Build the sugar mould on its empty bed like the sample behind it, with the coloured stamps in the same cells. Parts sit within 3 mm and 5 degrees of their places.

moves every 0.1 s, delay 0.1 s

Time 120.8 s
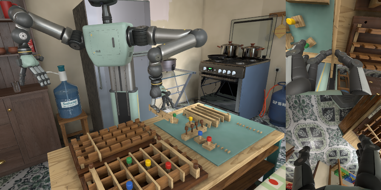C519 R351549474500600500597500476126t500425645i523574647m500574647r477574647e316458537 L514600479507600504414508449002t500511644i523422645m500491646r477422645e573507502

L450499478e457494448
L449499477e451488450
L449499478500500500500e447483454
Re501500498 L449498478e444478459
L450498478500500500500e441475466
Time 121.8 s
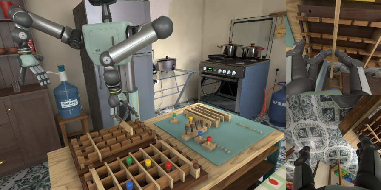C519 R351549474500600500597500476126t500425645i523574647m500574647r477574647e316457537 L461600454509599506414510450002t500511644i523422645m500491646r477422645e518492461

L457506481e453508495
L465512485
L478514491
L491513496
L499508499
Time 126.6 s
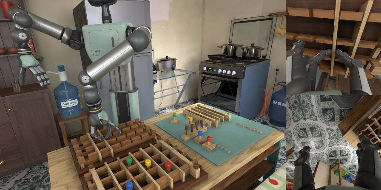C519 R350549474500600500597500476126t500425645i523574647m500574647r477574647e316458537 L441617444508599506414510450007t500513645i523420645m500489647r477421645e494505459

L528484511i500483489m500491500r500483490
L541493516t500505500i500484490r500484490
L549498519500500500500i500488491r500488491
L551499521i500492494r500492493e546493507
L550500521499500500500r500495495
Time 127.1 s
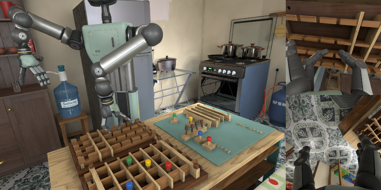C519 R350549474500600500597500476126t500425645i523574647m500574647r477574647e316458537 L457610450508600506414509449024t500522645i523402634m500480647r477403634e513499460

L551500521i500497497
L551500522i500499499r500498499
L550499521
L550499521i500497497e551507527
L550499522
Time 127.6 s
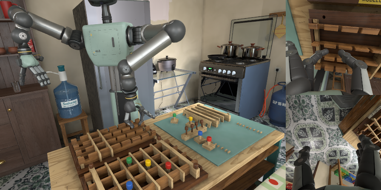C519 R351549474500600500597500476126t500425645i523574647m500574647r477574647e316458537 L484610461507600504414509449025t500522645i523400631m500480647r477397629e539497469

L551500522500500500500i500497497
L551499521i500497497
L549500522
L550500522
L550499522
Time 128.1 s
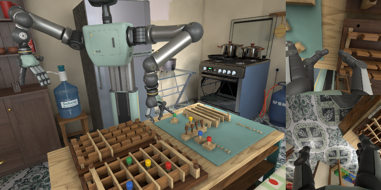C519 R351549474500600500597500476126t500425645i523574647m500574647r477574647e316458537 L512610472507600504414508449025t500522645i523400631m500480647r477398629e566500491

L550499522500499500500
L549500522
L549499521e522505560
L549499521499500500500e515502558
L549499522
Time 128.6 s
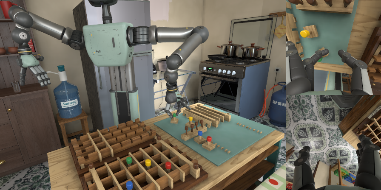C519 R351549474500600500597500476126t500425645i523574647m500574647r477574647e316458537 L539610483506600503415507449025t500522645i523400631m500480647r477398629e582504524

L550499522500500500500
L549499521
L549499522
L548499522e497500538
L549499522499500500500
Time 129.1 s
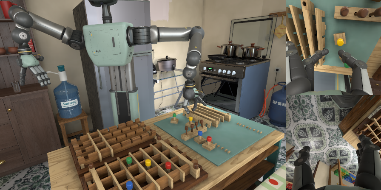C519 R351549474500600500597500476126t500425645i523574647m500574647r477574647e316458537 L566610494506600503414506449025t500522645i523400631m500480647r477398629e585503552

L549499522
L548499522500500500500e496495520
L548499521e496499517
L548500522
L547501522499500500500
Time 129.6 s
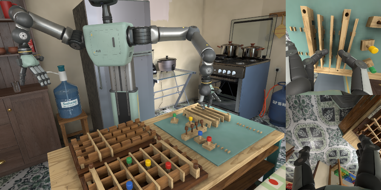C519 R351549474500600500597500476126t500425645i523574647m500574647r477574647e316458536 L593610506505600502414506449025t500522645i523400631m500480647r477398629e583501567

L540507519
L531514515
L518515509
L507512504e504498490
L501507502
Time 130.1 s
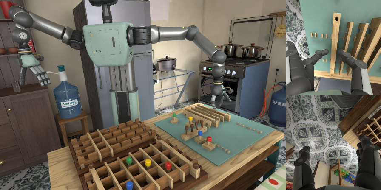C519 R351549474500600500597500476126t500425645i523574647m500574647r477574647e316458536 L613616514505600501414505449025t500522645i523400631m500479647r477398629e583501568

hold
hold
hold
hold
hold
